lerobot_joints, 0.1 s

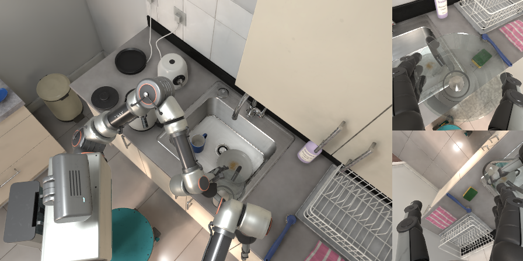R joints 130 25 -101 87 126 -98 -29, 581 -151 391, 0 0 -100, 0 100 0, 126, tips 0 -75 145, 23 74 147, 0 74 147, -23 74 147. L joints 134 10 -122 108 -105 65 17, 587 47 247, 75 8 -66, 10 -99 0, 126, tips 0 86 138, 23 -68 147, 0 -69 146, -23 -65 147. Torso joints 731. Base. Camera 380 -262 1441, 9 43 -90, 99 -13 4
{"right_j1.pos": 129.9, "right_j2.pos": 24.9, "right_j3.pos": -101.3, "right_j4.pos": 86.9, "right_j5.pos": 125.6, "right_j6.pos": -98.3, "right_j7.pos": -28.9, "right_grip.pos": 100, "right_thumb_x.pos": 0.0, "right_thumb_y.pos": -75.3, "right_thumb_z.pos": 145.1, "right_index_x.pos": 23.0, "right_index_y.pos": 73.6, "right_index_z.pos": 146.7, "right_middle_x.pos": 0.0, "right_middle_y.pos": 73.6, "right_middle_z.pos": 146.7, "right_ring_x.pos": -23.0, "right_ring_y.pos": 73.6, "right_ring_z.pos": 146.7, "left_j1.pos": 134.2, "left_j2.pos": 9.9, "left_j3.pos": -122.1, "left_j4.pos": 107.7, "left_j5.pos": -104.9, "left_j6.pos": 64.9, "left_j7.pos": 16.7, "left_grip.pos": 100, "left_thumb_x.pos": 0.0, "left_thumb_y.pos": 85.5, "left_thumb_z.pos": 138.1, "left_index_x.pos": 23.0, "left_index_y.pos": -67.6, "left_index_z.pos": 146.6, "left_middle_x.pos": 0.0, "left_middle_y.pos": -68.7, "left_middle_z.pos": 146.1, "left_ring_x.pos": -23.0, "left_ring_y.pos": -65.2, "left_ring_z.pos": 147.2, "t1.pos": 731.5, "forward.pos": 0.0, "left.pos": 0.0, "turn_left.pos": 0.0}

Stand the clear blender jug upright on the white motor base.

{"right_j1.pos": 130.0, "right_j2.pos": 25.1, "right_j3.pos": -101.3, "right_j4.pos": 87.2, "right_j5.pos": 125.6, "right_j6.pos": -98.3, "right_j7.pos": -28.7, "right_grip.pos": 100, "right_thumb_x.pos": 0.0, "right_thumb_y.pos": -75.3, "right_thumb_z.pos": 145.1, "right_index_x.pos": 23.0, "right_index_y.pos": 73.6, "right_index_z.pos": 146.8, "right_middle_x.pos": 0.0, "right_middle_y.pos": 73.6, "right_middle_z.pos": 146.8, "right_ring_x.pos": -23.0, "right_ring_y.pos": 73.6, "right_ring_z.pos": 146.8, "left_j1.pos": 134.5, "left_j2.pos": 9.7, "left_j3.pos": -121.9, "left_j4.pos": 107.9, "left_j5.pos": -104.9, "left_j6.pos": 65.2, "left_j7.pos": 16.8, "left_grip.pos": 97, "left_thumb_x.pos": 0.0, "left_thumb_y.pos": 63.7, "left_thumb_z.pos": 147.4, "left_index_x.pos": 23.0, "left_index_y.pos": -47.5, "left_index_z.pos": 150.1, "left_middle_x.pos": 0.0, "left_middle_y.pos": -50.7, "left_middle_z.pos": 149.6, "left_ring_x.pos": -23.0, "left_ring_y.pos": -47.5, "left_ring_z.pos": 150.0, "t1.pos": 731.7, "forward.pos": -8.6, "left.pos": -9.0, "turn_left.pos": 4.9}
